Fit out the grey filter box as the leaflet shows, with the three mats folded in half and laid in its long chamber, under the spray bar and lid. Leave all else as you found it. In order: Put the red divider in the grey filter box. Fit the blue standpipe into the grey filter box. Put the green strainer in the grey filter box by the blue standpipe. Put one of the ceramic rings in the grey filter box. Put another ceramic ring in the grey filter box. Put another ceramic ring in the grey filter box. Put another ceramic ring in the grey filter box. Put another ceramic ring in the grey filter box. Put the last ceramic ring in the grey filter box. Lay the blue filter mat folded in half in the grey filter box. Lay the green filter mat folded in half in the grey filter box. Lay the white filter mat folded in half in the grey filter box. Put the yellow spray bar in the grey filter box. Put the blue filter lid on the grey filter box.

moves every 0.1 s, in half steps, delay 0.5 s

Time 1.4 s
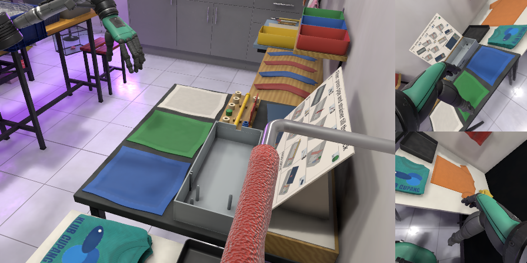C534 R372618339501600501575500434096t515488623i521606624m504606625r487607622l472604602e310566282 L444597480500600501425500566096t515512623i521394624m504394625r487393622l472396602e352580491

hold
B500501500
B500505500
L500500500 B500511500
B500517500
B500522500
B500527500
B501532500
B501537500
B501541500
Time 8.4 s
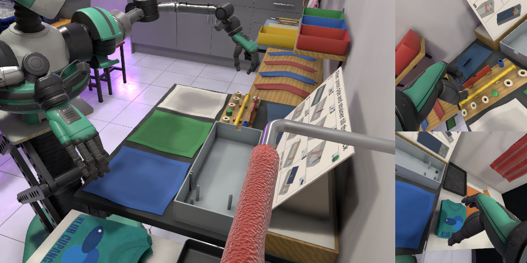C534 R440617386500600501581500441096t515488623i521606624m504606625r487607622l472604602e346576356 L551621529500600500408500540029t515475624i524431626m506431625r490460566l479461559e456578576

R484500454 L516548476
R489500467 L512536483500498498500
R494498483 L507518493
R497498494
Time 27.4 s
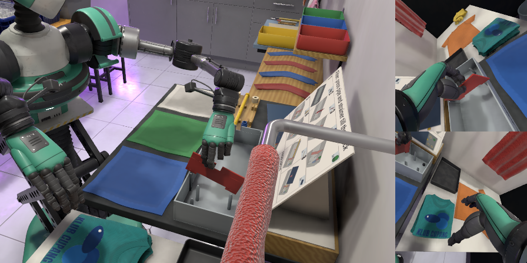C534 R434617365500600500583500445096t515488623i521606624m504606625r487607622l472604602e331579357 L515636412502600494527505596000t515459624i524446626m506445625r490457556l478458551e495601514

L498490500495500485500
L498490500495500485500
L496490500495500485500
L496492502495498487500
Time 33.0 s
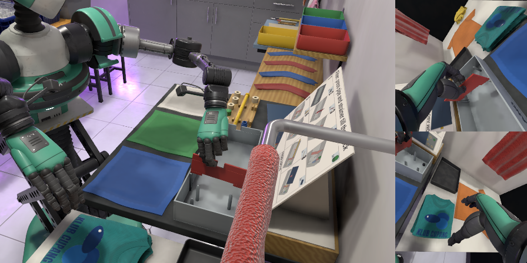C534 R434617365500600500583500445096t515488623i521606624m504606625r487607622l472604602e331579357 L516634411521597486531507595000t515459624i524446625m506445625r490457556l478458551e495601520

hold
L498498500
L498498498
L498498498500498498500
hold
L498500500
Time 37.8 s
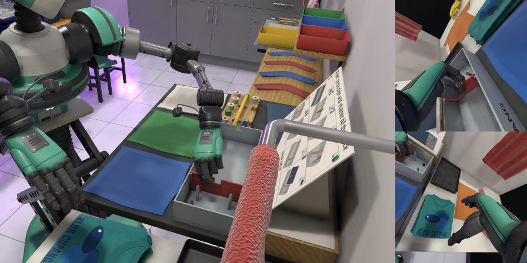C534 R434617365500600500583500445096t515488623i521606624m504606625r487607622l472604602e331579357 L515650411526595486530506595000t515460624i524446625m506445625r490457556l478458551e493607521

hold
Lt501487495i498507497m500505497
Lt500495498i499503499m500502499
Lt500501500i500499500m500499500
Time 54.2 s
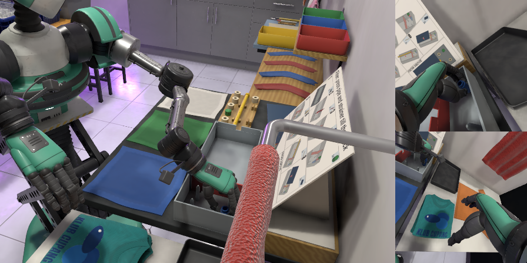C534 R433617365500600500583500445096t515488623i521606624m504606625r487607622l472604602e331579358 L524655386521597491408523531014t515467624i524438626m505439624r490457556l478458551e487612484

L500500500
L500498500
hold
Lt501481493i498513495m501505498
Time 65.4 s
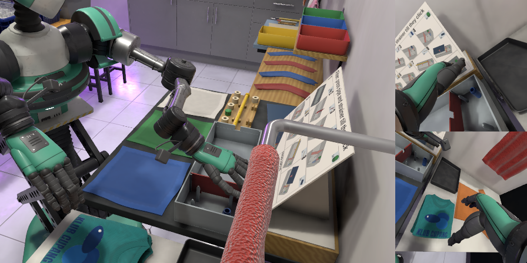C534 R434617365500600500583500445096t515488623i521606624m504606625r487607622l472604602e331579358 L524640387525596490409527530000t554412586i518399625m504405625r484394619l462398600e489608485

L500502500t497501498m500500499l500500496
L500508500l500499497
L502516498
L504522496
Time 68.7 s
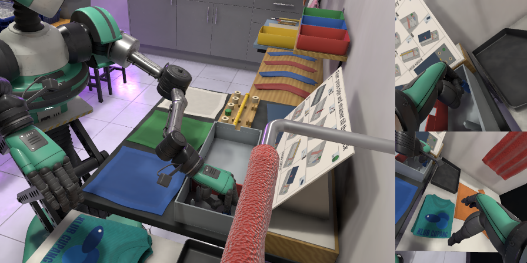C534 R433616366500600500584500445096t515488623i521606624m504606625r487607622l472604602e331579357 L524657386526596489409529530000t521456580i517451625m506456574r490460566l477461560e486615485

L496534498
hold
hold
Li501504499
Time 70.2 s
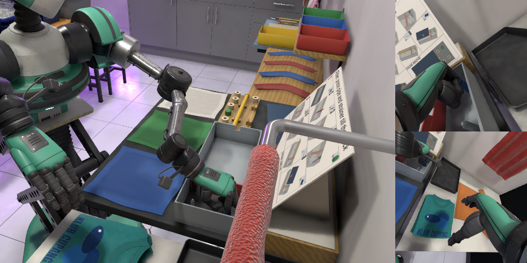C534 R433617365500600500583500445096t515488623i521606624m504606625r487607622l472604602e331579357 L525659387526596488409529530000t521456580i517452624m506456574r490460566l477461560e486616485

Li500504499
L498496498i501505498
hold
hold
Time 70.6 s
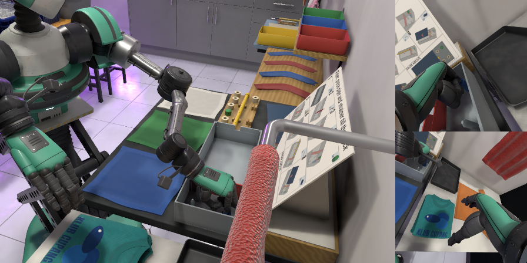C534 R434617365500600500583500445096t515488623i521606624m504606625r487607622l472604602e331579357 L524659387525596490409527530000t521456580i517451625m506456574r490460566l477461560e486616485

L494494497i500502499
L496492498
L496490498
L498488498
hold
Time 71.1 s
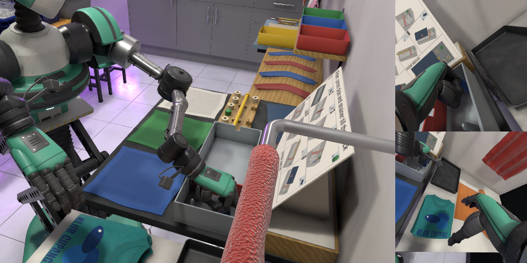C534 R434617365500600500583500445096t515488623i521606624m504606625r487607622l472604602e331579358 L525659386525596490409527530000t521456580i517453624m506456574r490460566l477461560e486616485

L500486498
L500484498
L500484498
hold
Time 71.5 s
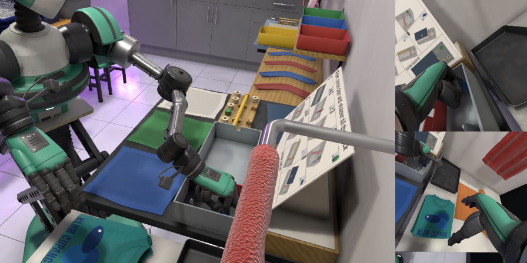C534 R434617365500600500583500445096t515488623i521606624m504606625r487607622l472604602e331579358 L525659386525596490409527531000t521456580i518454624m506456574r490460566l477461560e486616485

Li500499500
hold
hold
Li499498501
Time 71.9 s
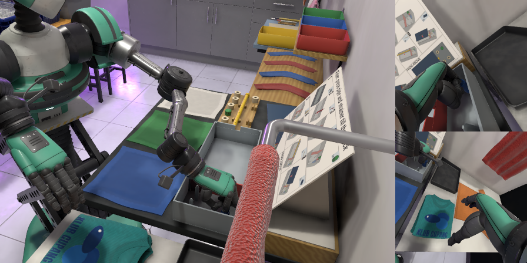C534 R434617365500600500583500445096t515488623i521606624m504606625r487607622l472604602e331579358 L525658386525596490409527531000t521456580i518455624m506456574r490460566l477461560e486615485

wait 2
Li499498501
hold
L498488498i499498501
L498486498
L498484498
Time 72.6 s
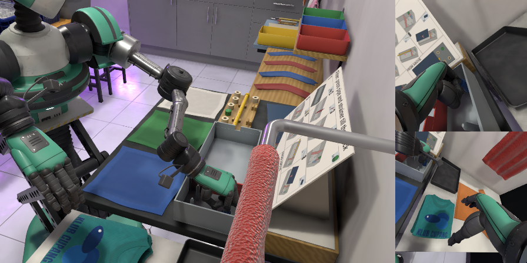C534 R434617365500600500583500445096t515488623i521606624m504606625r487607622l472604602e331579358 L525658386525596490409527530000t521456580i517453624m506456574r490460566l477461560e486615485

L500484500
hold
L500486500
L498486498
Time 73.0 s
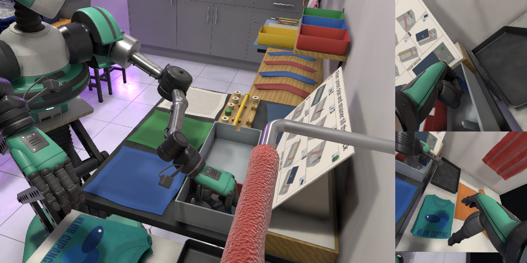C534 R434617365500600500583500445096t515488623i521606624m504606625r487607622l472604602e331579358 L525657386525596490408526530000t521456580i517452625m506456574r490460566l477461560e486615485

L498486498
L498488498
hold
hold
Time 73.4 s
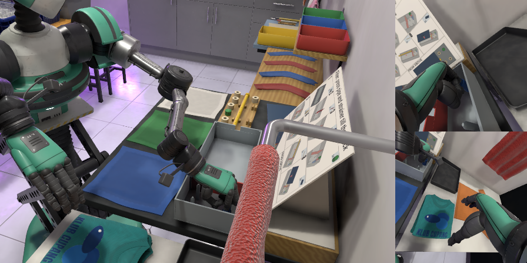C534 R434617365500600500583500445096t515488623i521606624m504606625r487607622l472604602e331579358 L525656387525596490409527530000t521456580i517452624m506456574r490460566l477461560e486615485

hold
hold
hold
L498498500
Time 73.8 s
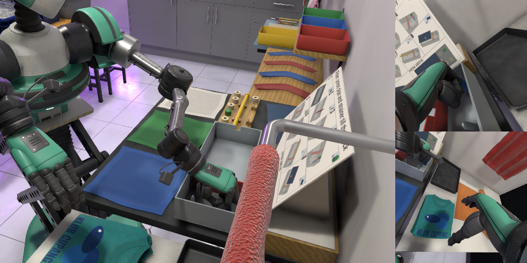C534 R434617365500600500583500445096t515488623i521606624m504606625r487607622l472604602e331579358 L525655387525596490408527530000t521456580i517452624m506456574r490460566l477461560e486615485

L498502500
L498502500500490500500
L498496500500478500500
L496494500500470500500
L496492500502470498500
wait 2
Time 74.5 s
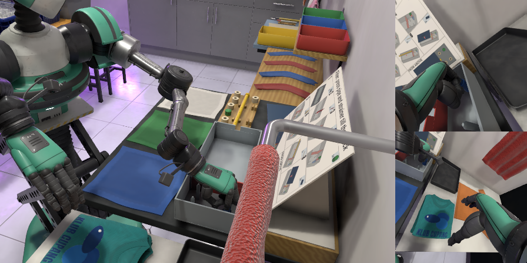C534 R434617365500600500583500445096t515488623i521606624m504606625r487607622l472604602e331579358 L525657387525596490408527530000t521456580i517452624m506456574r490460566l477461560e486615485

L500494502500512500500
L500494502500524500500e519494534
L500494504500532500500
L500492502500534500500i500499500
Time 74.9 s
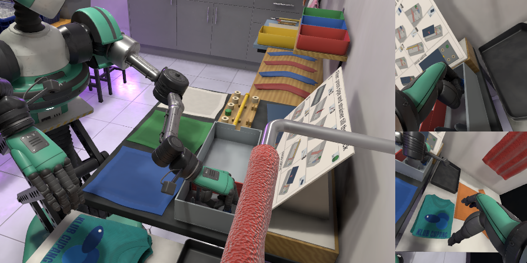C534 R434617365500600500583500445096t515488623i521606624m504606625r487607622l472604602e331579357 L525656386527596495404527512000t521456580i517451625m506456574r490460566l477461560e483615479

L500494502500536500500
L500492502498534500500
L500492502498522500500
L500492502500508500500
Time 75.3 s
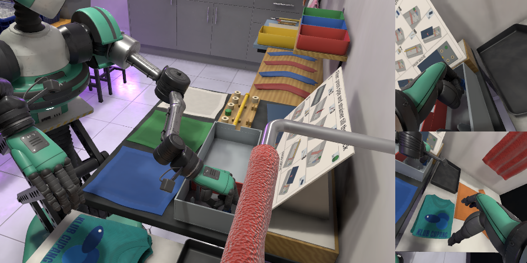C534 R434617365500600500583500445096t515488623i521606624m504606625r487607622l472604602e331579358 L525656387526596493406527522000t521456580i517452624m506456574r490460566l477461560e484615481

L498496502502492500500i499497501
L498496500500482500500i499496501
L498494500500478500500i499496501
L496492500500480500500
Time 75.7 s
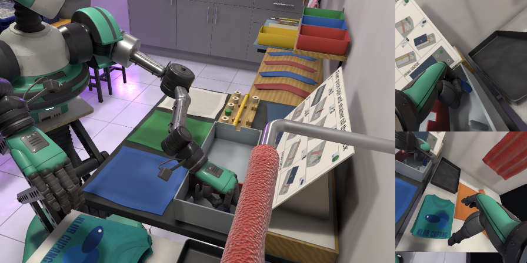C534 R434617365500600500583500445096t515488623i521606624m504606625r487607622l472604602e331579358 L525656387524596486414527543000t521456580i517454624m506456574r490460566l477461560e488615489

Li499496501
hold
L498494500500498500500
hold
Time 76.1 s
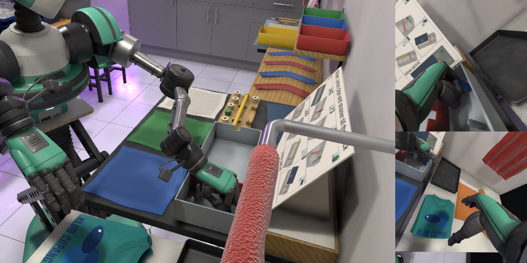C534 R434617365500600500583500445096t515488623i521606624m504606625r487607622l472604602e331579357 L525656387525596488411527535000t521456580i517452625m506456574r490460566l477461560e487615487

hold
L498498500i499496500
L498502500
hold
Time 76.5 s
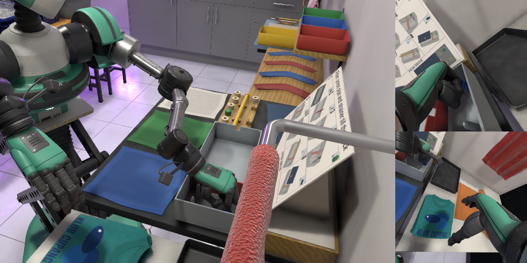C534 R434617365500600500583500445096t515488623i521606624m504606625r487607622l472604602e331579357 L525656387525596490409527531000t521456580i517451625m506456574r490460566l477461560e486615485

hold
hold
Lt501491506
Lt502480511
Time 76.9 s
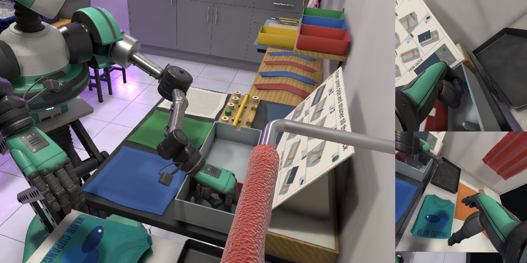C534 R434617365500600500583500445096t515488623i521606624m504606625r487607622l472604602e331579358 L525656387525596490409527530000t521456580i517450625m506456574r490460566l477461560e486615485

Lt502480511
Lt501485512i500501499
Lt500491513
Lt501492510
Lt501493508
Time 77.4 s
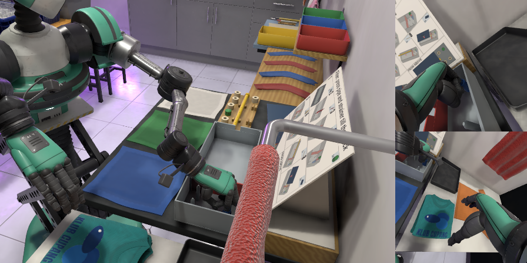C534 R434617365500600500583500445096t515488623i521606624m504606625r487607622l472604602e331579358 L525657387525596490409527530000t521450586i516445626m506456574r490460566l477461560e486616485

L500496498t501491507
Lt502487505
Lt502484504
Lt501493505
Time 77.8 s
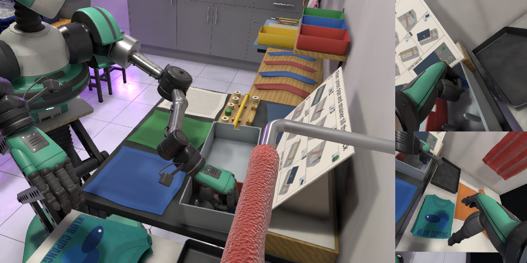C534 R434617365500600500583500445096t515488623i521606624m504606625r487607622l472604602e331579358 L525657387524596490408526530000t520445602i515435628m506456574r490460566l477461560e486616485

Lt499502507
Lt497510510
Lt498513512i504501500
Lt496521516i509488500
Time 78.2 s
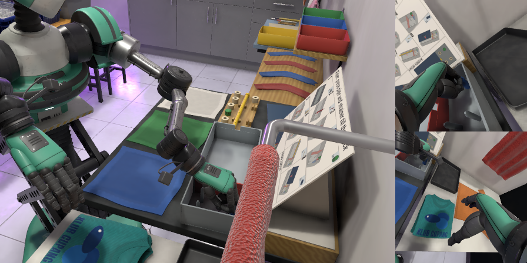C534 R433617365500600500583500445096t515488623i521606624m504606625r487607622l472604602e331579358 L524656387524596490408526530000t519440608i514431629m506456574r490460566l477461560e486616485

Lt496522517i509489500
Lt494525517i510489500
Lt491532518i510490499
Lt488542519i511490499
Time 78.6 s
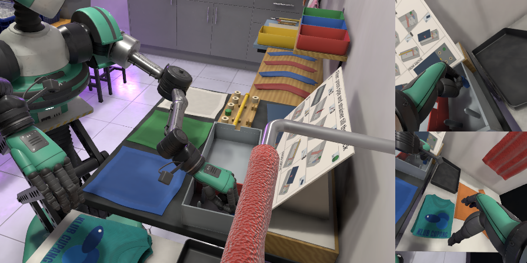C534 R433617365500600500583500445096t515488623i521606624m504606625r487607622l472604602e331579358 L524656387524597489408526530000t520436608i515429629m506456574r490460566l477461560e486616485

hold
L507502493
hold
hold
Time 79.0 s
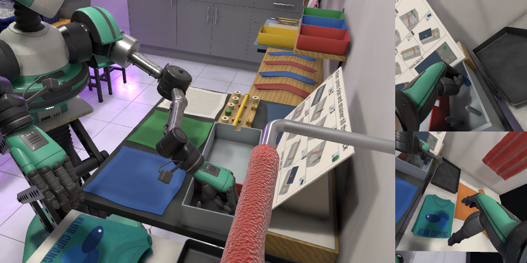C534 R433616366500600500584500445096t515488623i521606624m504606625r487607622l472604602e331579358 L524656388524597490408526529000t524432609i520425629m506456574r490460566l477461560e486616485

Lt500482474i497489499
Lt501482472i494489498
Li493489498
Li497489498
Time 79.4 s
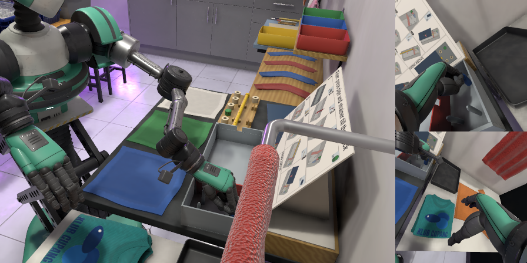C534 R433616366500600500583500445096t515488623i521606624m504606625r487607622l472604602e331579358 L524656388523597490408525529000t526432609i523425629m506456574r490460566l477461560e486616485

Li502489499
Li507489499
Li511489499
Lt503482476i511490499
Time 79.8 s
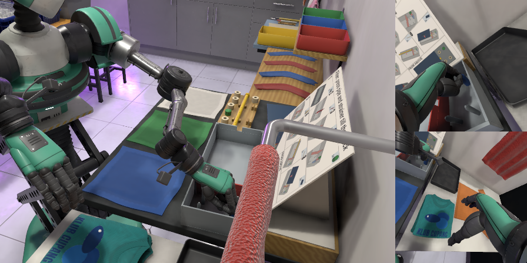C534 R433617365500600500583500445096t515488623i521606624m504606625r487607622l472604602e331579358 L523656387524597490408526530000t523432606i518423629m506456574r490460566l477461560e486616485

Li511490499
hold
Li507489499
Li503489499
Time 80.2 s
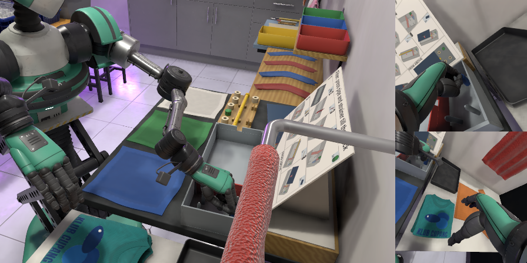C534 R433616365500600500583500445096t515488623i521606624m504606625r487607622l472604602e331579357 L523656387524597490408526530000t524432605i519423629m506456574r490460566l477461560e486616485

Li500489499
L507500495i498488499
L504500500i497488498
L502498504
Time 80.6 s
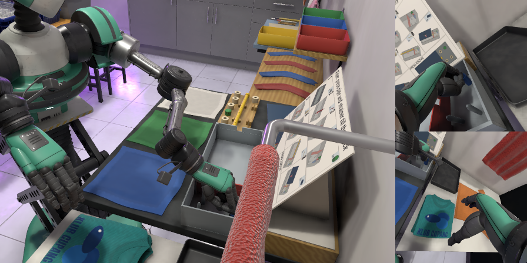C534 R433616366500600500584500445096t515488623i521606624m504606625r487607622l472604602e331579358 L524656388525596490408526530000t526433605i523424630m506456574r490460566l477461560e486616486

L501498506i499489498e505492509
L499496508i501489498
L497496508
L495496508
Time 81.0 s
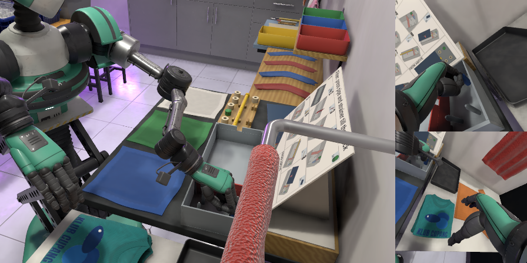C534 R433617365500600500583500445096t515488623i521606624m504606625r487607622l472604602e331579358 L523657387525596490408526530000t524432604i520422629m506456574r490460566l477461560e486616485

L493496507
L491496507
L491498507
L489500507
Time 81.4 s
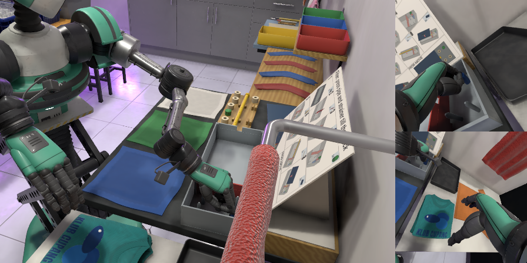C534 R434617365500600500583500445096t515488623i521606624m504606625r487607622l472604602e331579357 L522657388524597490408526531000t526429602i520417629m506456574r490460566l477461560e487615487

L489502509i499497499
L489502507
L493502507
hold
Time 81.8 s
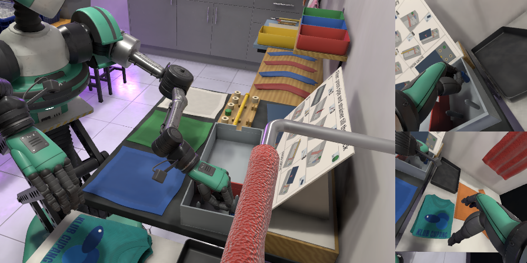C534 R434617365500600500583500445096t515488623i521606624m504606625r487607622l472604602e331579357 L521656389524597490408526531000t526427600i521412629m506456574r490460566l477461560e487615487

hold
hold
Lt493512514
Lt489530523
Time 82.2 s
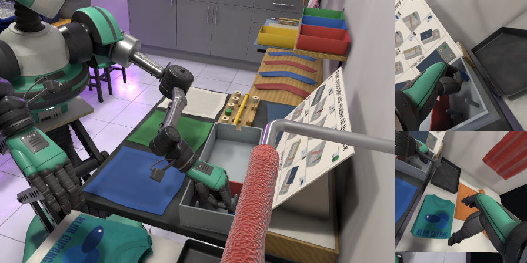C534 R434617365500600500583500445096t515488623i521606624m504606625r487607622l472604602e331579358 L519656389524597490408526531000t526425598i521410628m506456574r490460566l477461560e487616488

Lt490529521
Lt494521512
Lt498510505
hold
Lt499504502
hold
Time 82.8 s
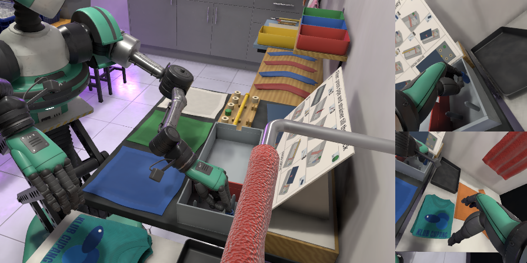C534 R434617365500600500583500445096t515488623i521606624m504606625r487607622l472604602e331579358 L519656389524597490408526531000t518443616i521418629m506456574r490460566l477461560e487616488

hold
hold
hold
hold
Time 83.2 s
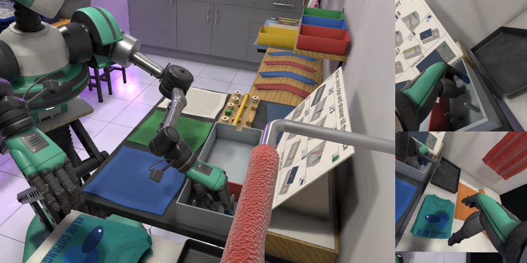C534 R434617365500600500583500445096t515488623i521606624m504606625r487607622l472604602e331579358 L519656389524597490409526531006t515458624i521418629m506456574r490460566l477461560e487616488

L500498504502500502500
L500496504504500504500
L502496504503498506500
L502496502501498506500
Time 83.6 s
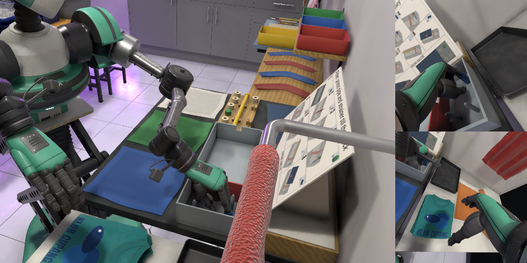C534 R434617365500600500583500445096t515488623i521606624m504606625r487607622l472604602e331579358 L519656389524597490409526531008t514460625i521418629m506456574r490460566l477461560e487616488

L502494502501498506500
L502492502503498506500
L502492502503498506500
L502492502501500506500
